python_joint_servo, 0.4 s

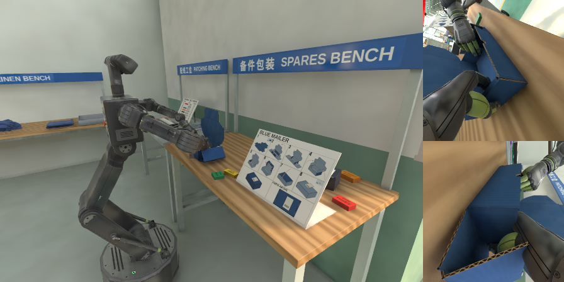R joints 61 53 -89 105 39 -19 -24, 524 -136 24, 70 0 -72, 5 100 5, 0, tips 14 39 123, 22 51 124, 5 52 124, -10 43 56, -22 42 51. L joints 81 45 -102 97 93 -33 -54, 513 117 42, 39 2 -92, 3 100 4, 8, tips 15 -39 124, 22 -62 124, 7 -61 123, -10 -44 56, -22 -41 51. Torso joints 453. Base. Camera -118 -1263 543, 47 83 -31, 86 -50 -3
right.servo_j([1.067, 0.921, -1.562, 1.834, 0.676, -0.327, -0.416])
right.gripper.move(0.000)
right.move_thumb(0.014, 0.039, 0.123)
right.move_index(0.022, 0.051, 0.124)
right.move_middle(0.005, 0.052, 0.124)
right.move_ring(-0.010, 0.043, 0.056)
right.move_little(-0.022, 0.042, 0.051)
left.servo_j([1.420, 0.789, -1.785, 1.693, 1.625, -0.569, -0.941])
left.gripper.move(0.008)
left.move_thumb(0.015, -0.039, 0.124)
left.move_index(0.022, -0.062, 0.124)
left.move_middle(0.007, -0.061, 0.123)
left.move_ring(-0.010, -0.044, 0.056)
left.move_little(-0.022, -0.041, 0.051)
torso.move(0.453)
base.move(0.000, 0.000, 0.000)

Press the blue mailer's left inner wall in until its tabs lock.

right.servo_j([1.054, 0.921, -1.563, 1.822, 0.666, -0.313, -0.419])
right.move_thumb(0.019, 0.067, 0.109)
right.move_index(0.020, 0.040, 0.119)
right.move_middle(0.005, 0.038, 0.116)
right.move_ring(-0.011, 0.042, 0.056)
left.servo_j([1.385, 0.796, -1.759, 1.663, 1.699, -0.564, -1.024])
left.gripper.move(0.000)
left.move_thumb(0.019, -0.070, 0.108)
left.move_index(0.021, -0.050, 0.120)
left.move_middle(0.006, -0.050, 0.118)
left.move_ring(-0.010, -0.043, 0.056)
